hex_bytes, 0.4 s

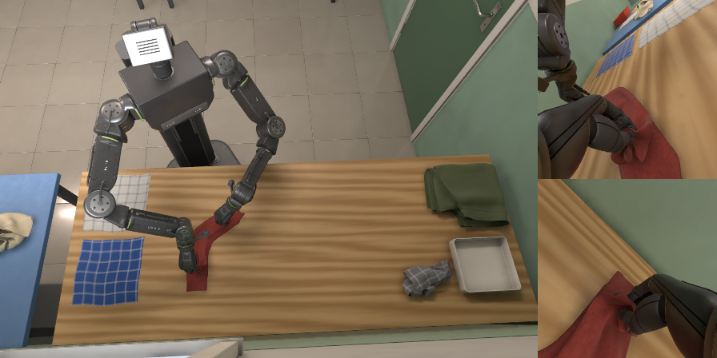R -297 1405 207, 0 100 -4, 5 -4 -100, 0, tips 16 40 101, 18 53 106, 3 50 105, -10 45 103, -23 46 92. L -194 1405 404, -3 100 -2, 82 4 57, 0, tips 12 -42 102, 18 -50 106, 3 -47 106, -11 -42 102, -24 -43 92. Base. Camera 2217, 0 92 38, 100 0 0

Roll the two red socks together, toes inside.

80E813818800800800FFF8008008008008008008008008008008008008008008007FE82380F800800800FFF800800800800800800800800800800800800800800800800800800
